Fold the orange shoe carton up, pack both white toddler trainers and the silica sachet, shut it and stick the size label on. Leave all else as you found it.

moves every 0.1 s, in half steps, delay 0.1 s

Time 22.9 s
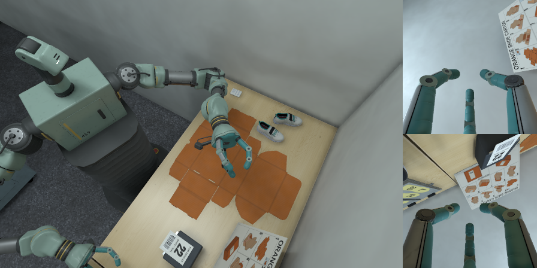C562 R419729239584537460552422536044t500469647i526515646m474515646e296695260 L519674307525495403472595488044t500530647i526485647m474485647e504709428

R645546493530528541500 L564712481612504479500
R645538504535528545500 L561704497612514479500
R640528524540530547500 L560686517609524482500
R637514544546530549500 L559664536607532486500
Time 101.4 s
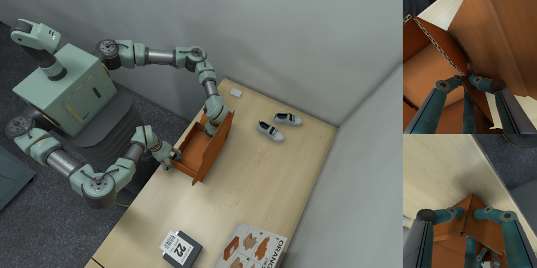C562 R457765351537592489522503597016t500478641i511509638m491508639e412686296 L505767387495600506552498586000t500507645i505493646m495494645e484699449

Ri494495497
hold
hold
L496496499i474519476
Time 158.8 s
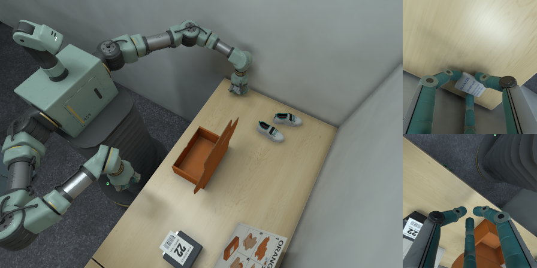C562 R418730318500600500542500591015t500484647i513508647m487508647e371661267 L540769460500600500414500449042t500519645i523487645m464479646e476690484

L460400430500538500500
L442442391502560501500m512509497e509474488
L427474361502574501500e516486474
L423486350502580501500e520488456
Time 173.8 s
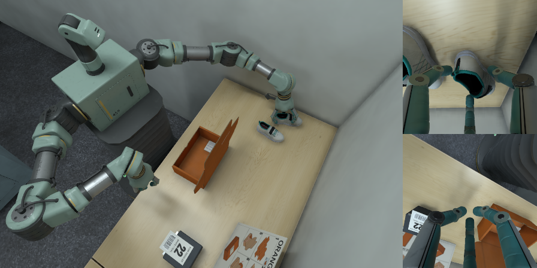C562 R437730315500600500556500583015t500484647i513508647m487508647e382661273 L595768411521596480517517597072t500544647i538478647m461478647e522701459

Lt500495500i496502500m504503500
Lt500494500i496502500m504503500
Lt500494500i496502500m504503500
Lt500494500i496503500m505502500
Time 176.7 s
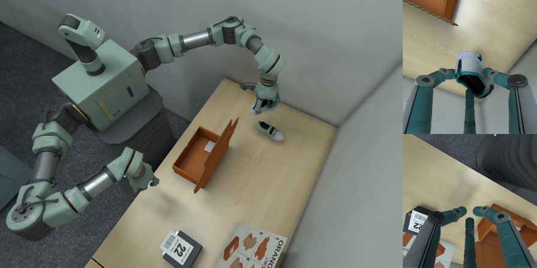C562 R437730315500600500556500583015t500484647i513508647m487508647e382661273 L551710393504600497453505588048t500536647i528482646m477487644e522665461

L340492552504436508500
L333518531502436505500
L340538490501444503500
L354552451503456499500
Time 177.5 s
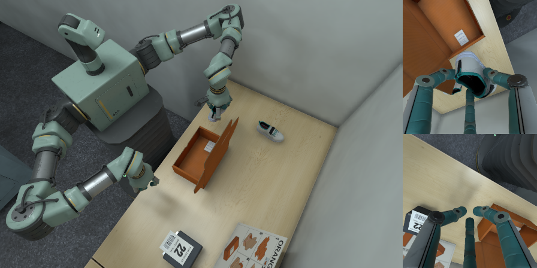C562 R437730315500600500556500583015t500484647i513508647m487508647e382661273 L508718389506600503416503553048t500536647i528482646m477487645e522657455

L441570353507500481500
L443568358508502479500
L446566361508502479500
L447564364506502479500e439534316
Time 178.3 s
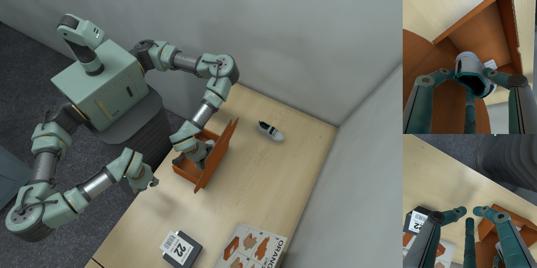C562 R437731315500600500556500583015t500484647i513508647m487508647e382661273 L491739345527596512417516554048t500536647i528482646m477487645e511661395

hold
hold
hold
hold
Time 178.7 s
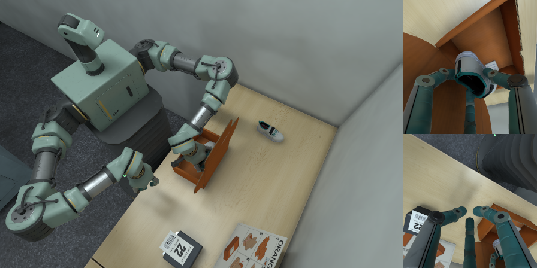C562 R437730315500600500556500583015t500484647i513508647m487508647e382661273 L491740344527596511417517554048t500536647i528482646m477487645e511662394

hold
L501498504
hold
hold
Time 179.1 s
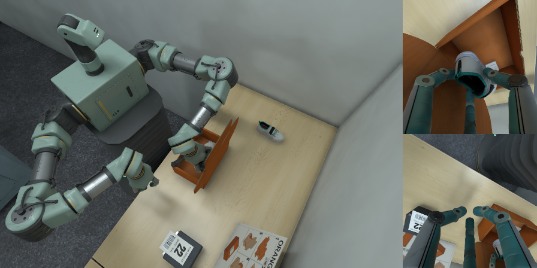C562 R437730315500600500557500583015t500484647i513508647m487508647e382661273 L491740344527596511417517554048t500536647i528482646m477487645e511662394

hold
hold
L501538498500504500500
L501578496501508498500
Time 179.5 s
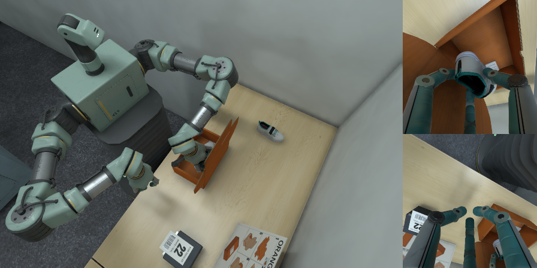C562 R437730315500600500556500583015t500484647i513508647m487508647e382661273 L491741344527596511418517554048t500536647i528482646m477487645e511663394

L504612495501512498500
L504614495500512500500e506604489
L503594499
L499566502
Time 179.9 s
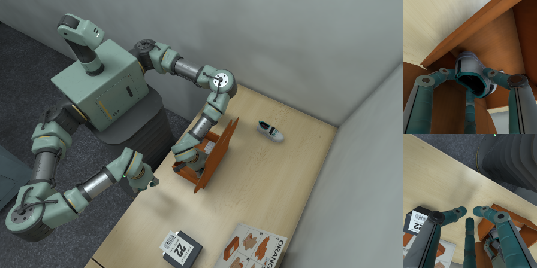C562 R437731315500600500557500583015t500484647i513508647m487508647e382661273 L492758343528595510421517559048t500536647i528482646m477487645e512674392

L499544502
L499534502
L499524504
L499512502
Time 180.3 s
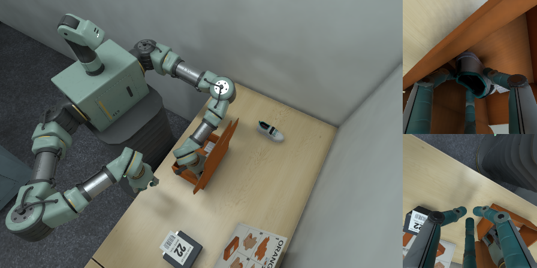C562 R437730315500600500556500583015t500484647i513508647m487508647e382661273 L492766343528596510421517559048t500536647i528482646m477487645e512683391

hold
hold
L499498502
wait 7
Lt501484495i490514495m498503500
Lt500492498i495507498m499502500
Lt500501500i501500500m499500500
Lt500502500i502500500m498499500
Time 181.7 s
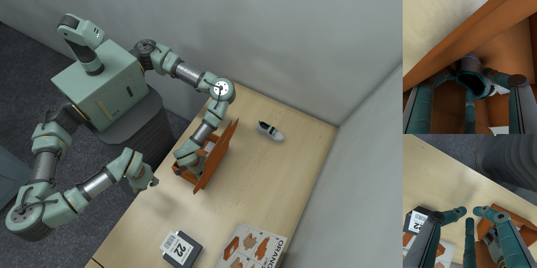C562 R437730315500600500556500583015t500484647i513508647m487508647e382661273 L492767343528596510421517559049t500537647i527481646m477487645e512684391

Lt500503500i503499500m497499500
Lt500503500i504499500m495498501
Lt500508500i510496500m487493501
Lt500510499i515494500m481490501
Lt500506500i515494500m486492501
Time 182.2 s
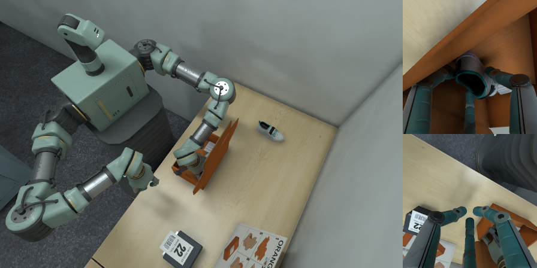C562 R437730315500600500556500583015t500484647i513508647m487508647e382661273 L492767343528596510421517559063t500544647i533479646m469482646e512684391

Li512496500m493496501
L499496502t500499500i508498500
L499464502
L499414502i502500500
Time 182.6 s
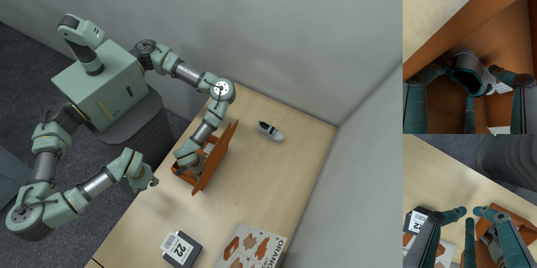C562 R437730315500600500556500583015t500484647i513508647m487508647e382661273 L492767343528596510421517559083t500548647i546474646m459477647e512683391

L499370502i500500499
L499352504i495502500
L499378504i494502500e493412512
L499426504e495454507
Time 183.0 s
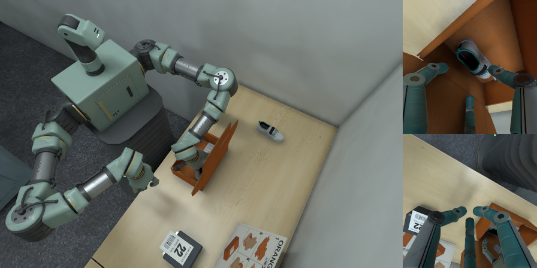C562 R437730315500600500556500583015t500484647i513508647m487508647e382661273 L492747343528596509421517559081t500547647i545475646m459477647e511665394

hold
L499490502i498501500
L499496502
hold
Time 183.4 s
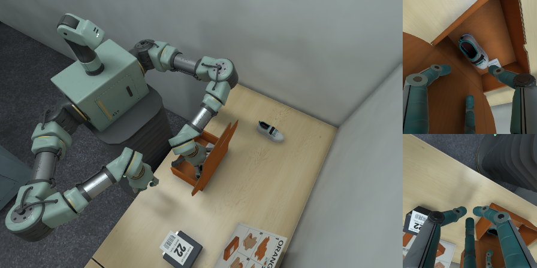C562 R437730315500600500557500583015t500484647i513508647m487508647e382661273 L492741343528596510421517559079t500547647i542476646m459477647e511663394

hold
hold
hold
L499498504
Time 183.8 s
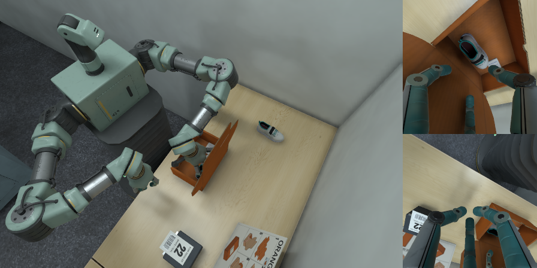C562 R437730315500600500556500583015t500484647i513508647m487508647e382661273 L492741343528596510421517559078t500547647i541477646m459477647e511663394

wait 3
L513468552495490507500t500505500i504497500m496497500
L528440599489480513500t500510500i509495500m491495500
L540418640484470520500t500510500
L542412654484468522500e551460699
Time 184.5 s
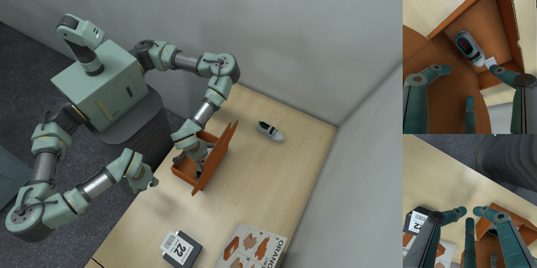C562 R437731315500600500556500583015t500484647i513508647m487508647e382661273 L495736352523597508417515554090t500553647i546474647m454474647e517657410

L541412656487466523500e535472707
L545412651490466522500m499499500
L564418628491464520500
L591426601492464516500
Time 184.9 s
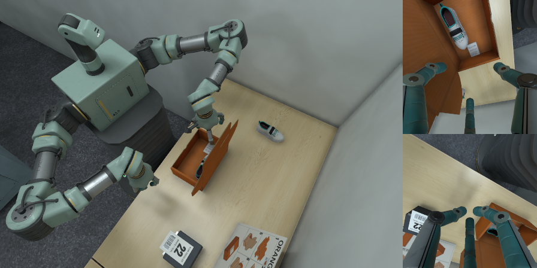C562 R437730315500600500556500583015t500484647i513508647m487508647e382661273 L502721377510599503407508535099t500558647i550472646m450472647e521653444

L620438567489464513500
L645448536488466509500
L654466492486472503500
L654484458485478499500
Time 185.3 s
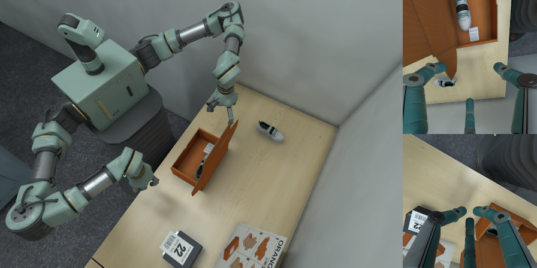C562 R437730315500600500557500583015t500484647i513508647m487508647e382661273 L519712387502600498402503518099t500558647i550472646m450471647e520654459

L643514452485486495500
L630544471484492492500
L616580510483498489500
L601606543483500489500
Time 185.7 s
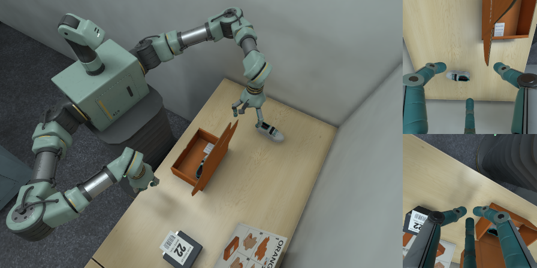C562 R437731315500600500556500583015t500484647i513508647m487508647e382661273 L546714381503599489400504507099t500558647i550472646m450471647e523662456

L592620563482500491500
L584620567482500491500
L580618566482500491500
L574610559484500490500
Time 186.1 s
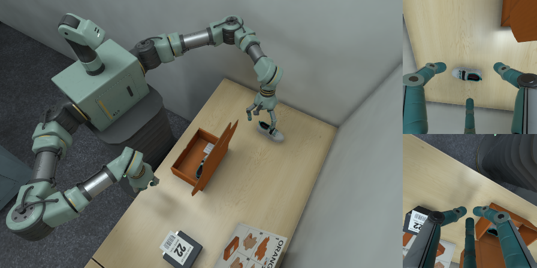C562 R437730316500600500556500583015t500484647i513508647m487508647e382661273 L561731389507598480401508506099t500558647i550472646m450471647e523673463

L551578542
hold
L505510508497500497500
hold
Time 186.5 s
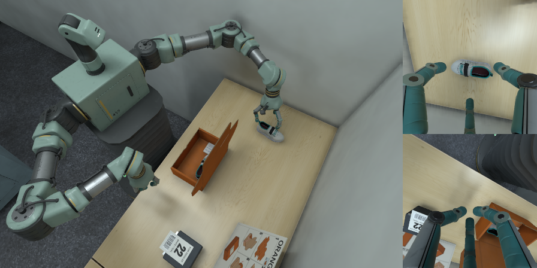C562 R437730315500600500557500583015t500484647i513508647m487508647e382661273 L571747397510596473401512506099t500558647i550472646m450471647e522682469

hold
hold
L496540494500502500500
L494580487500504500500t500499500i499500500
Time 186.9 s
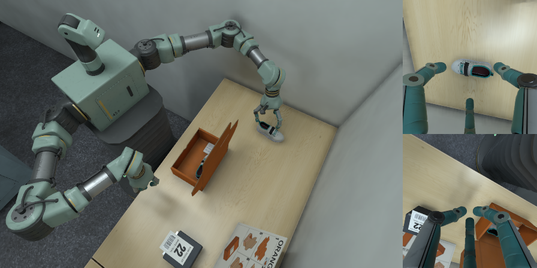C562 R437730315500600500556500583015t500484647i513508647m487508647e382661273 L571747397511595472401513505099t500558647i550472646m450471647e522682469

L493596489t500495500i494503500m505503500
L495580492t500498500i498501500m502501500
L497564497t500496500i495503500m505503500
L496554501t500501500i501499500m499500500
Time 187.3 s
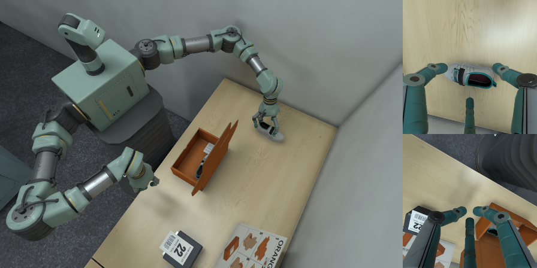C562 R437730315500600500556500583015t500484647i513508647m487508647e382661273 L571760395510596472401512507092t500555647i547473646m453473647e522688466

L496536501
Lm498499500
L498502499
Lt500496500i496502500m504502500
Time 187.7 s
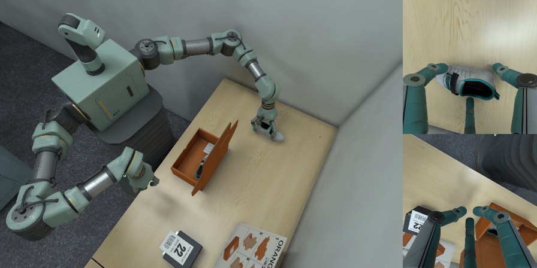C562 R437730315500600500556500583015t500484647i513508647m487508647e382661273 L571768395510595472401513507093t500555647i547473646m453473647e522691465

Lt500495500i495503500
Lt500495500
Lt500495500i496503500m504502500
Lt500495500i496503500m504502500
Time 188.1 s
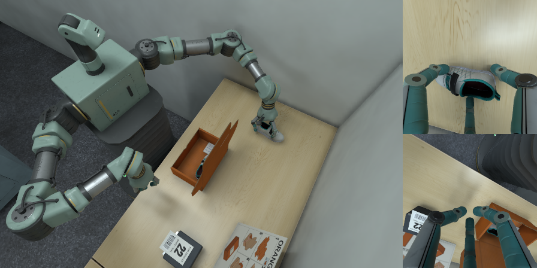C562 R437730315500600500556500583015t500484647i513508647m487508647e382661273 L571768395510595472401513507085t500551647i543475646m456475647e522692465

Li496503500m504502500
Lt500495500i496502500m504502500
Lt500495500i496502500m504503500
Lt500495500i496502500m504503500
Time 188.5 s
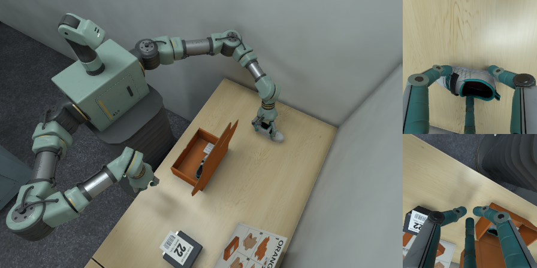C562 R437730315500600500556500583015t500484647i513508647m487508647e382661273 L571768395510595472401513507076t500546647i539478646m460477647e522692465

Lt500495500i496502500m504503500
Lt500495500i496502500m505502500
Lt500495500i496502500m505502500
Lt500495500i496502500m505502500
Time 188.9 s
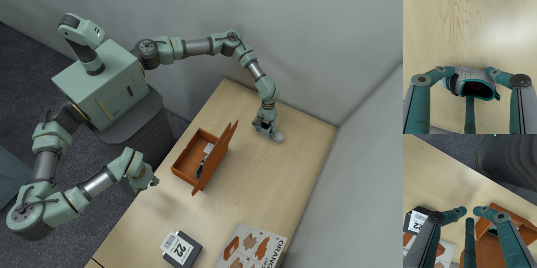C562 R437730315500600500556500583015t500484647i513508647m487508647e382661273 L571768395510595472401513507065t500540647i535480646m464480647e522692465

Lt500495500i496502500m505503500
Lt500495500i500500501m505503500
Lt500495500i501500500m501501500
Lt500496499i493504499m506504498
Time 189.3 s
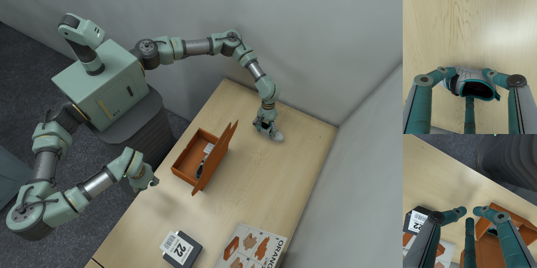C562 R437730315500600500556500583015t500484647i513508647m487508647e382661273 L571768395510595472401513507056t500534647i533481647m469482647e522692465

Lt500491497i486508496m513508496
Lt500487495i481510494m519512493
Li484508495m519511493
Li485505495m520511492
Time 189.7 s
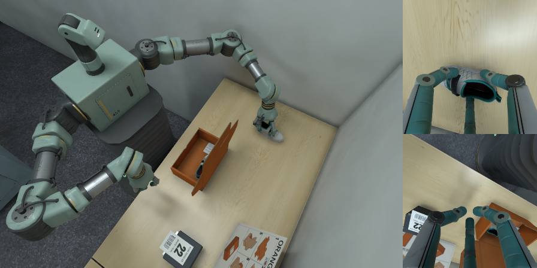C562 R437730315500600500556500583015t500484647i513508647m487508647e382661273 L571768395510595472401513507049t500530645i530486646m469483647e522692465

Lt500492497i485503495m519510493
Lm519509493
Li485502495
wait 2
Li484501496
L494496498
hold
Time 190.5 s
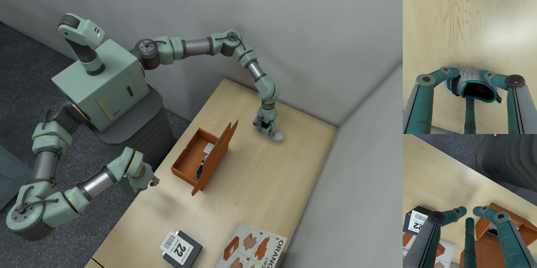C562 R437730315500600500556500583015t500484647i513508647m487508647e382661273 L571768395511595472401513507049t500529645i529485646m468482647e522692465

L494496498t500493498i483500495
hold
hold
hold
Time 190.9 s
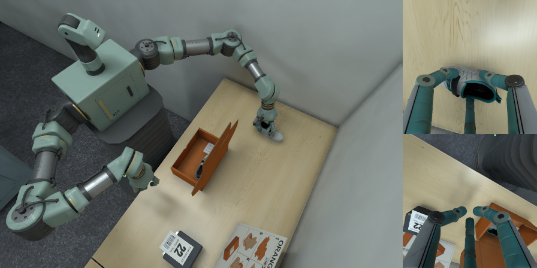C562 R437730315500600500556500583015t500484647i513508647m487508647e382661273 L571768395511595472401513507049t500528645i529484646m468482647e522692465

L498438499t500494498
L494380498
L480336486504500501500
L458328476508500503500t499495498e503422491
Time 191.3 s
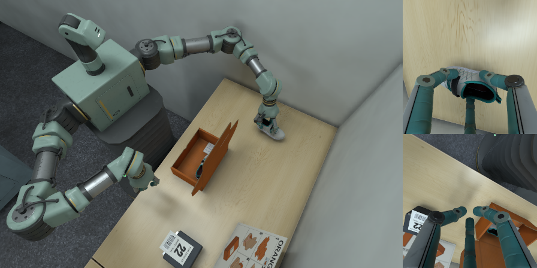C562 R437730315500600500556500583015t500484647i513508647m487508647e382661273 L570757394510595472401513507049t500528645i528483646m467483647e522688466

L439332463511500504500e504416476
L431334456513500505500e505412463
L427336454515500505500
L427334454515500505500
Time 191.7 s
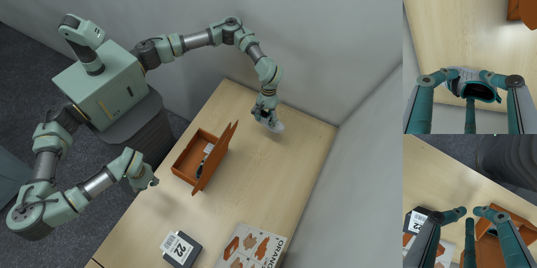C562 R437731315500600500557500582015t500484647i513508647m487508647e381661273 L561730389508597478401510508049t500528645i528483646m467483647e523675465

L425336454515502505500t499495499i485501496m521508493
L421344460515502505500
L397386496515504505500
L371436534517510506500
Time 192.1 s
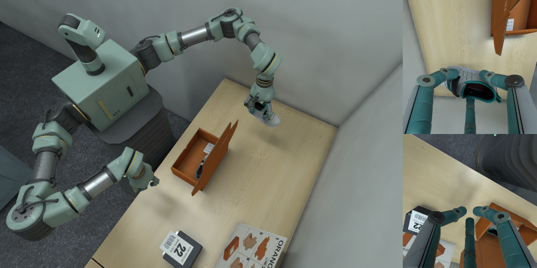C562 R437730315500600500556500583015t500484647i513508647m487508647e382661273 L549703382505599485401507509049t500528645i528483646m467483647e522659457

L353482559519528507500
L347504557517552506500
L348522532514574509500t499496499m522508493
L351536499506590513500
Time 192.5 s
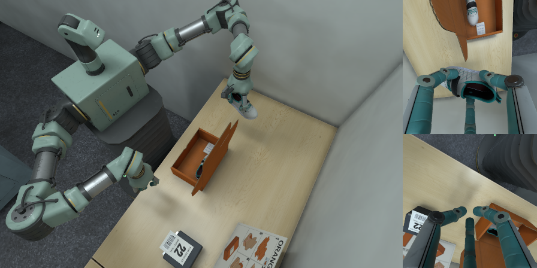C562 R437730316500600500556500583015t500484647i513508647m487508647e382661273 L522700391500600495406502534049t500528645i528483646m467482647e518652463

L364560465499596515500
L378580438490596516500t499496499m522507493
L391600420486594516500t499496499
L401610411481592517500t499496498
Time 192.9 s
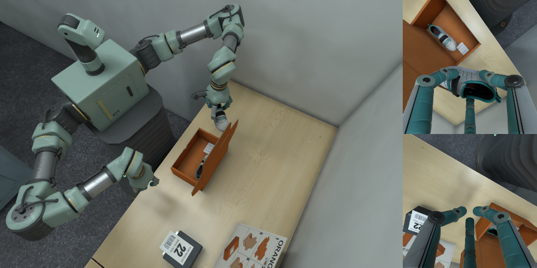C562 R437730315500600500556500583015t500484647i513508647m487508647e382661273 L503710384492600496432497573049t500528645i528483646m468482647e521656457

L410612410479588516500t499496498
L413608411476584515500t499496498e520620405
L417606412474580512500t499496499e511626406
L423600419474574512500t499497499
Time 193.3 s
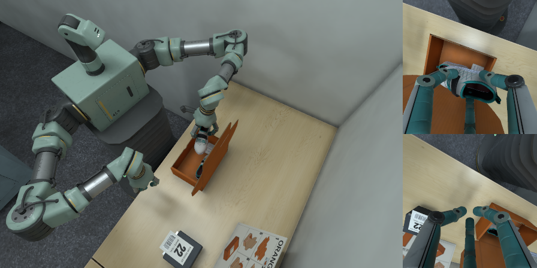C562 R437730315500600500556500583015t500484647i513508647m487508647e382661273 L487731368479597492482504598049t500528645i528483646m468482647e526677437

L445572442480552508500t499497499
Lt499497499
Lt499496499m522507492
L494500500497502501500t499496499
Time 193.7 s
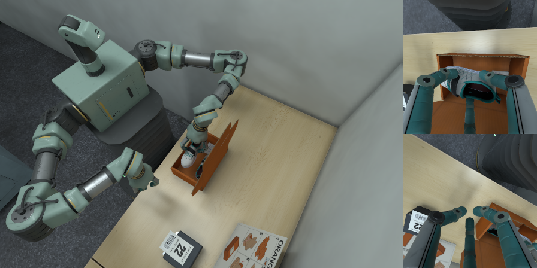C562 R437730315500600500556500583015t500484647i513508647m487508647e381661273 L480740360473596490504512599049t500528645i528483646m468482647e526687430

L497498501t499497499
Lt499497499
Lt499497499
L498520499500498500500t499497499
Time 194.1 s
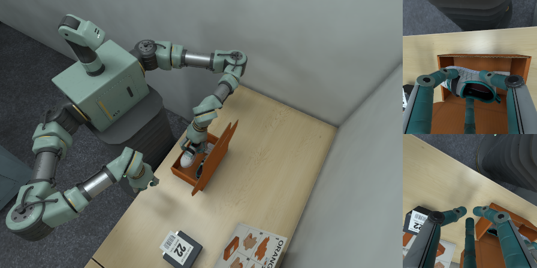C562 R437730315500600500556500583015t500484647i513508647m487508647e381661273 L479740360473596489504513599049t500528645i528483646m468482646e526688430

L498556499500496500500t499497499
L496592499500494500500t499497499
L496612499500492500500t499497499i484502495
L496604499t499497499
